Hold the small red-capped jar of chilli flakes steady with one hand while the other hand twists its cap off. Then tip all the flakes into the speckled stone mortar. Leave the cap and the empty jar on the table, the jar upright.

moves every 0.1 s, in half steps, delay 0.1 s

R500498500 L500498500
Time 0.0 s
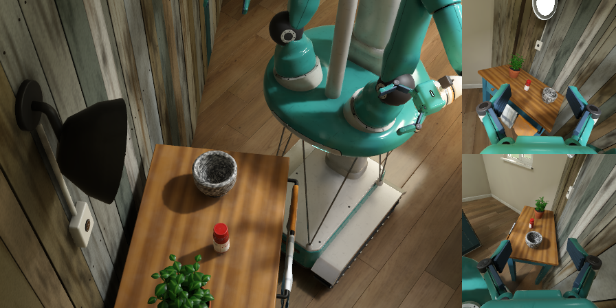C554 R494792585490529405402479504096e571771645 L592798497407507465464471589096e622764578

R500500497501498499500 L495504497
R499502493502492496500 L483514493499502499500
R498506483502484490500 L467530484497506497500
R497510473505478485496 L446548473495508497500
R498514462510472484500 L433562466493510495500
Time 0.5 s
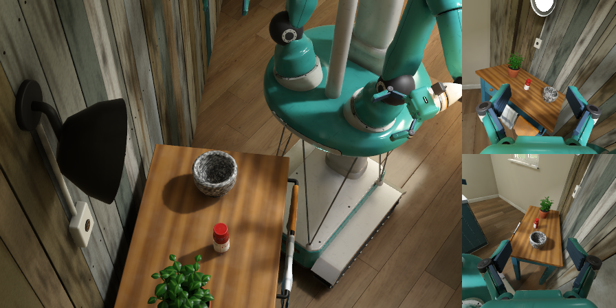C554 R494793583499531405401484495095e567770648 L587803494406507467467473590096e627764576

R497518454512468484500 L427568466493510493500
R496522450516468485500 L426570464493510493500
R495524446519470488495 L426572464493510493500
R494526442522472491500 L427572463495512494500
R493530437525474492497 L426572461493512495500
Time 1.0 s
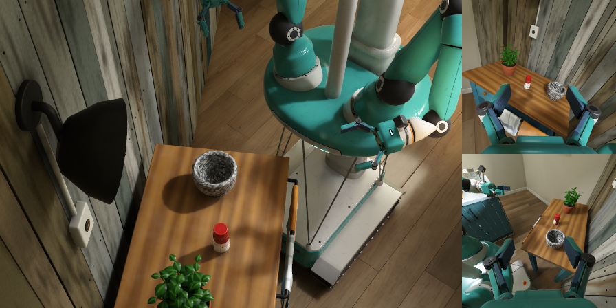C554 R493799570530542415406500467087e541768654 L567822485403511477475480595096e639766552

R490532429529476496500 L424572463492510494500
R489536421530480500496 L426570464493510493500
R490538416531484505500 L427570463493510493500
R487540410533488511496 L427570463492510494500
R486542406533492513500 L427570463493510495500
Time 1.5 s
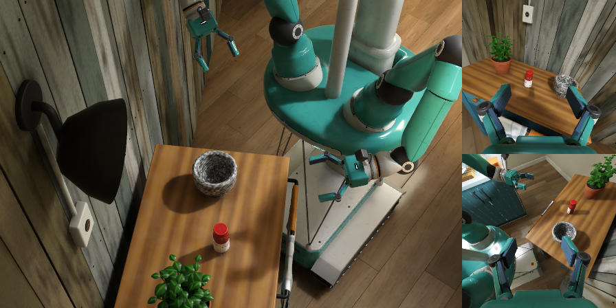C554 R490809549545564437414512451079e515768640 L547842475402516487485487598096e632774521

R486544403532498518496 L427570463495510494500
R485544401529502520500 L427572463493510493500
R485544401526506523497 L427570463492510494500
R484544400523510525500 L427570463492510494500
R482542401518514527496 L427570463492510494500
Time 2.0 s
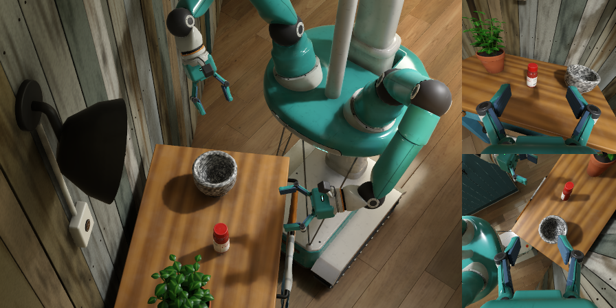C554 R486822522532585459412511454069e503773612 L527861465402521496495494600096e616790500

R483542403514516528500 L429568464493510495500
R483542403511520530497 L431566465495510494500
R483540403508522530500 L445552471495508494500
R482538407504522529500 L463534479
R485530425500518524500 L482516489497502500500
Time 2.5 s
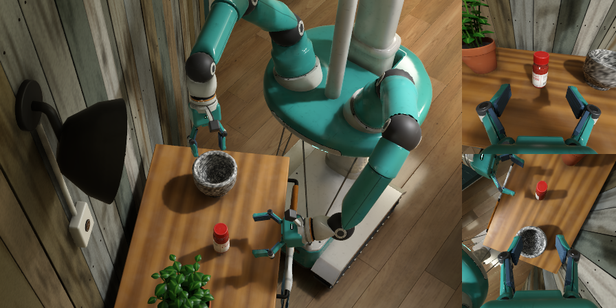C554 R482834495502595468405492469062e504783585 L509878457403526504504499600096e601808488

R490520450499512517500 L495504497
R494508476498508510500
R496500493
R499496501
hold
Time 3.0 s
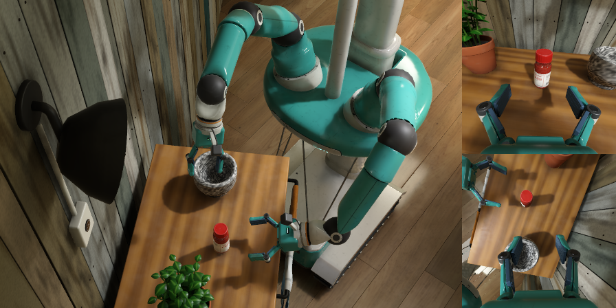C554 R480839485489594468404481477062e507790573 L508880456403526504505500600096e599811487

hold
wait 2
R500494503 L501494501
hold
hold
R501496501
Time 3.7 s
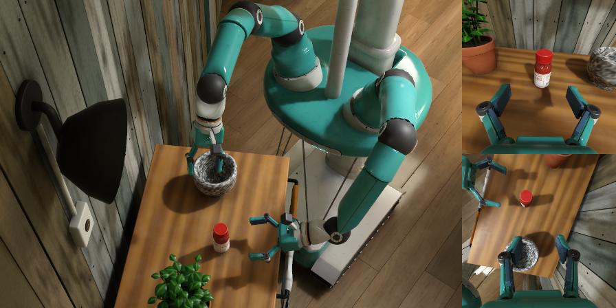C554 R480838486489594468404481477062e507789573 L508879456403526504504500600096e599811487

hold
L500498503
L490500506
L477506510500500500493
R501498501 L457514514
L441518515500500500476
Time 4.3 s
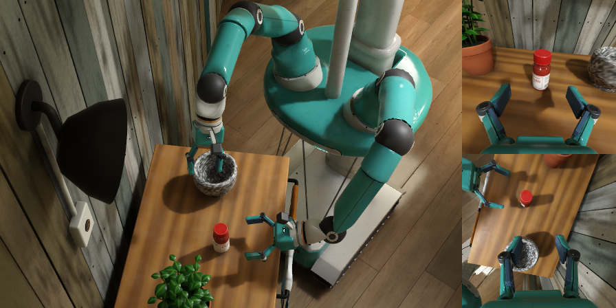C554 R480838486489594468404481477062e507789573 L504881457403526504505500600096e597812487

L433520511
L437520507500498500472
L450514504
L464508502500500500494
L480502502
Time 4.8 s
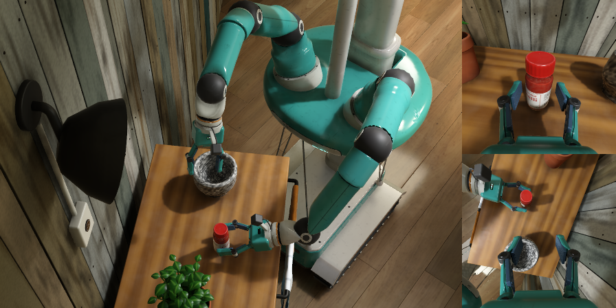C554 R480838486489594468404481477062e507789573 L489886459403526504504500600061e585819488

L491500502500500500460
L497496500500498500460
L499498501500498500460
L500498500500500500460
L500498500500500500490
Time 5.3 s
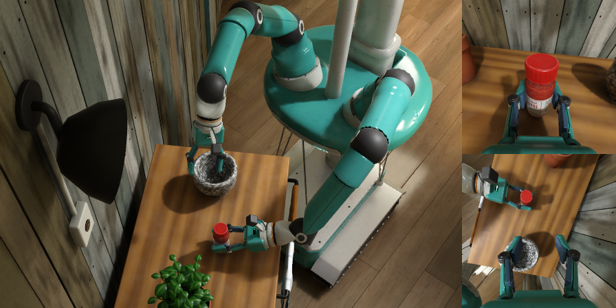C554 R480838486489594468404481477062e507789573 L486887459403526504504500600041e583821489

L500498500500500500490
L501498501500500500490
hold
hold
R504500499 L501488501
R510506494 L500476503497500500500
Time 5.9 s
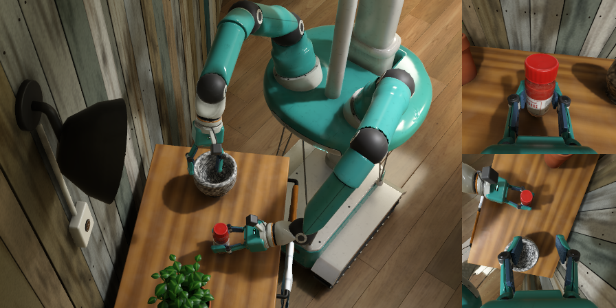C554 R480838486490594468404481477062e507789573 L486887459404526504504500600040e583821489

R518514487 L499460508489504502500
R524522482 L499454517478508506500
R531530475 L499462523473510508500
R536536471 L499476523473512508500
R534532472 L499486523473512508500
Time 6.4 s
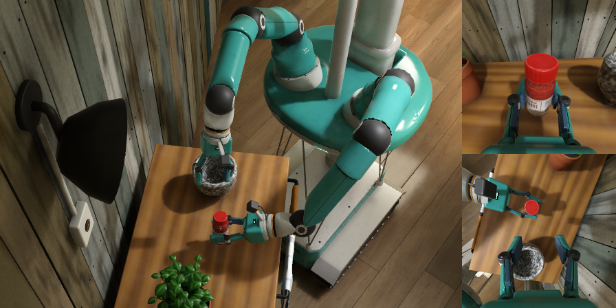C554 R486845481490594468404482477062e509791570 L486878463403523506510516598040e584815490

R528526478 L500490521474510507500
R519516486 L499492517481508506500
R512508492 L499494511488506505500
R506502495
hold
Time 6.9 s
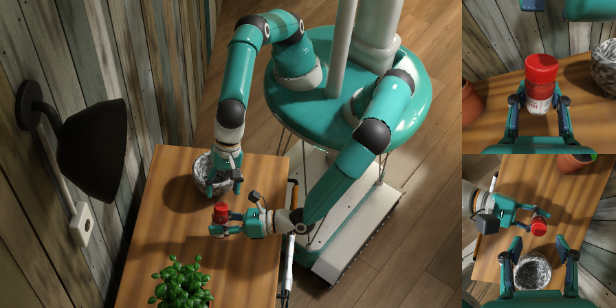C554 R491850476489594468404481477062e511795565 L485877467402519509515533593040e584814491

hold
hold
hold
R500504500500500500497
R499512496500500500495
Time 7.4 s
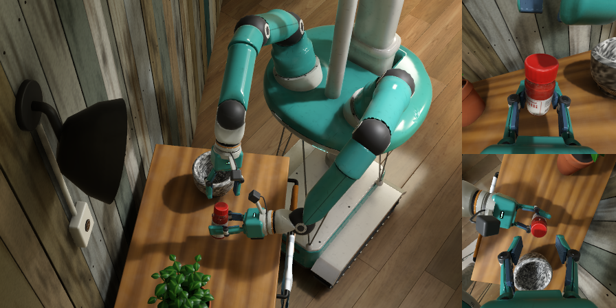C554 R491851476490594468404481477062e511795565 L485877467402519509515533593040e584815491

R495530491
R494540487
R494540487
R496530490
R499516496
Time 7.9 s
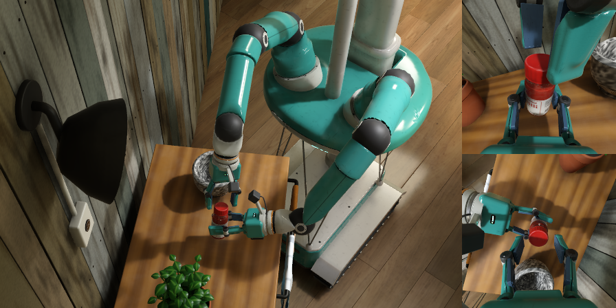C554 R490860473490594468404482477057e510799562 L485877467402519509515533593040e584815491

R500506497499500501460
R500502500500500500460
R501500501500500500460
R501498501500500500460
R501496501500500500460
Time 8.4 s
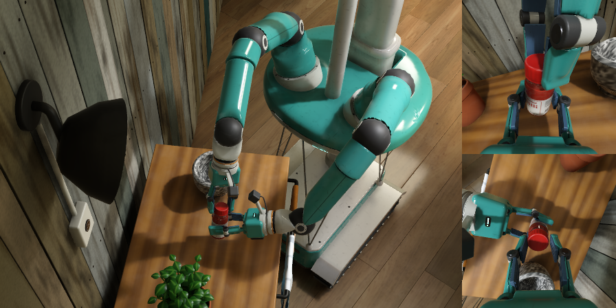C554 R490862472490594468404482477038e510801561 L485877467402519509515533593040e584815491

hold
L501496501497500500500
hold
hold
R501496501505456517500
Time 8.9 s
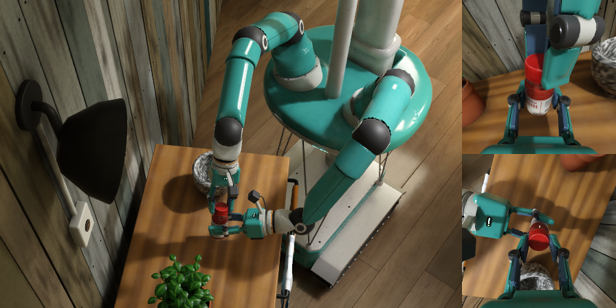C554 R489862472490594468404482477038e510801561 L485877467402520509515533593040e584814491

R500496500509414532500
R501496501512394538500 L503496503
R501496501513392539500
R501496501513392539500
R501498501513394536500
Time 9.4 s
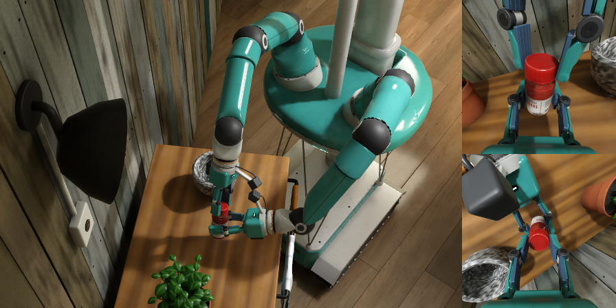C554 R489862472489594467458466416038e510801561 L485877467402519509515534593040e584814491

R501498501513394536500
R501498501512394538500
R503496503512394538500
R503498503513394536500
R503498503513394536500
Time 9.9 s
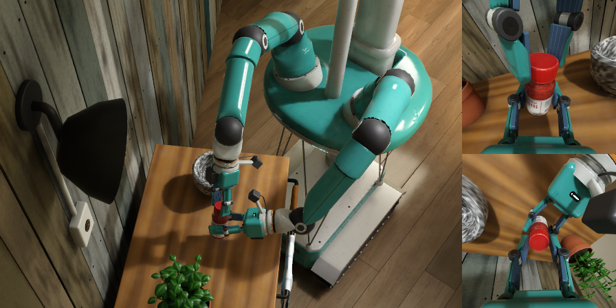C554 R489862472489594467556478420038e510801561 L485877467402520509515535593040e584814491

R500498503513396536500
R501498504513396536500
R501498504513394536500
R501498504515394538500
R500498503515394538500
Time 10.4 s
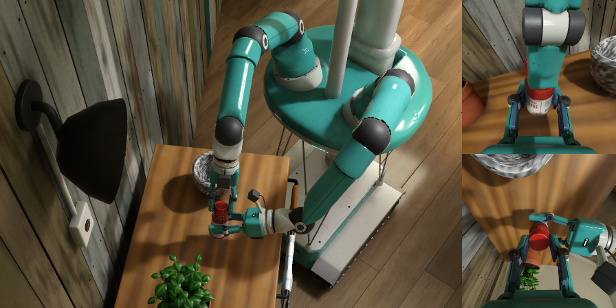C554 R490862472490594467599512503038e510801561 L485877467402520509516534593040e584814491

R498498504513394536500
R498498504513394536500
R498498504512394538500
R498496504512394538500
R498496504513396539500
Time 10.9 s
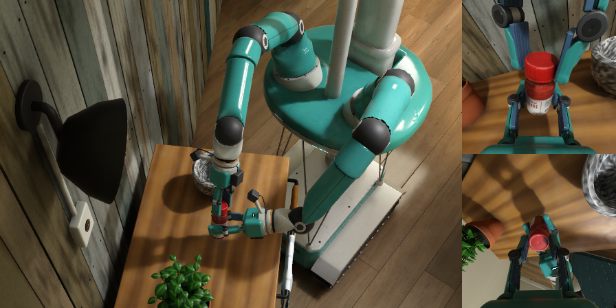C554 R490862472490594467544534583038e510801561 L485877467402520509515534593040e584814491

R497496503515396538500
R497498503513394536500
R497498503512394538500
R497496503512396538500
R499494501512402535500
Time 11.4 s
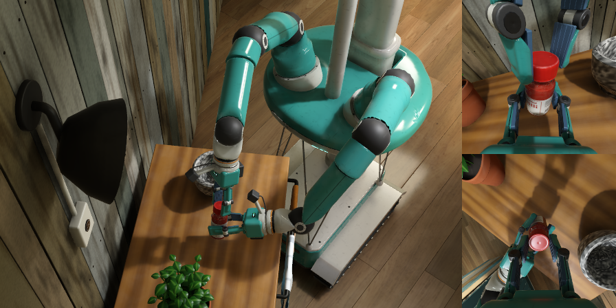C554 R490862472490594467445522581038e510800561 L485877467402520509515534593040e584814491

R500490503507438523500
R498488504
R498488504499496501500
R500492503500500500500
hold
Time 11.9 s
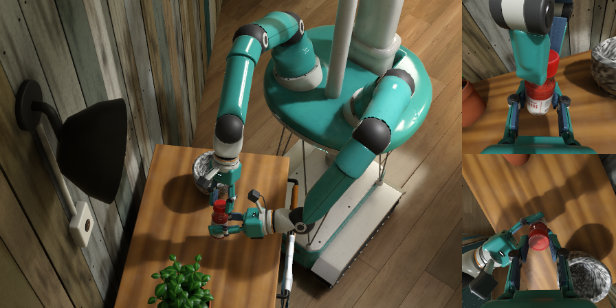C554 R490860473490594467417510555038e510800562 L485877467402520509515534593040e584814491

hold
R501484504
R501468513
R497448530
R489438547503500500500
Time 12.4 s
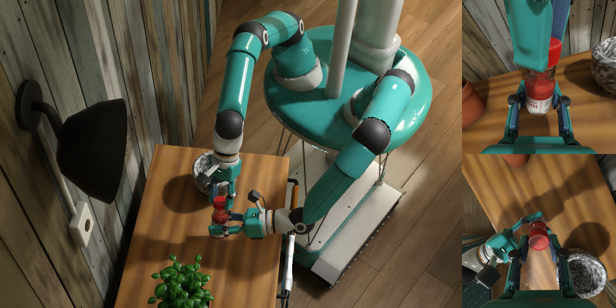C554 R490856474489594468418510556038e511798563 L485877467402520509515534593040e584814491

R470454566507500499500 L500492506
R451480581510502499500 L498490507499502501500
R442502586510502499500 L495486512494502502500
R441512584510502499500 L493482519490504504500
R442524583510502499500 L491474529488504505500
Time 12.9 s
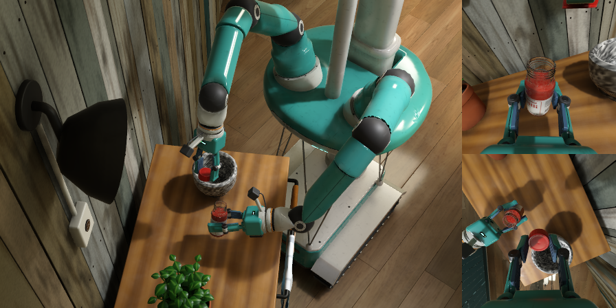C554 R479850493489596474418507557038e505788576 L485876469402519510516537592040e584814491

R444534582510502499500 L489470533485506508500
R447544579510502499500 L486468536483506507500
R450550573510502499500 L486466539483506507500
R453556571508502501500 L489466539483506507500
R455560567508502501500 L490466540481506509500
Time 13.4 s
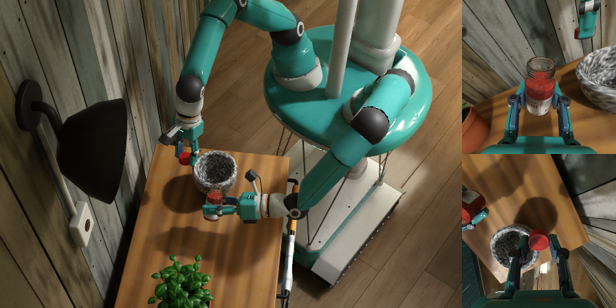C554 R464862514490598482419502559038e497785587 L481868478402515512518551584040e582808495

R459566563508502501500 L490466540481506509500
R464572556 L490468540483506507500
R472578544506500500500 L492468539483506507500
R481578530 L495468539483506507500
R491562514 L496470538483504507500
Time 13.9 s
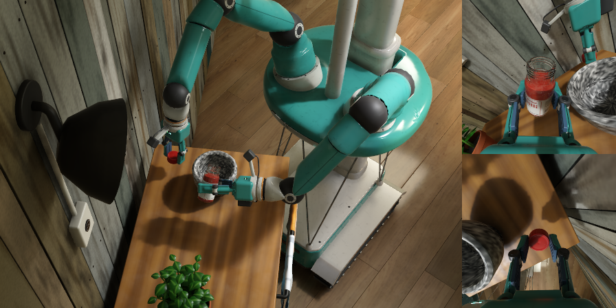C554 R454882528490599488420499559038e489789592 L479860488402510515518565573040e581803499

R497542505 L496472535483504507500
R500522503 L498476531486504505500
R501510501500502500522 L500480524490502504500
L499486517493502504500
L499492511
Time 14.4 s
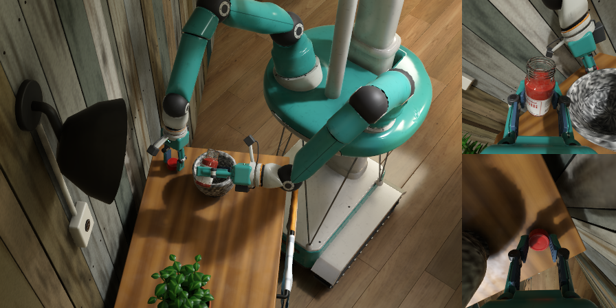C554 R453891529490599489420499560040e486793590 L478855496402507517516575564040e581798503

hold
hold
L501496501497500500500
hold
L501496501500500500500
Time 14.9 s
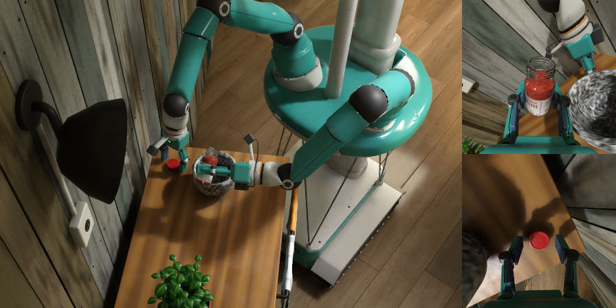C554 R453891529490599489420499560060e486794590 L478855497402507517516577562040e581797503

hold
hold
L501496501470502505500
R501496501 L501496501438504512500
R501484501 L501496501420506515500
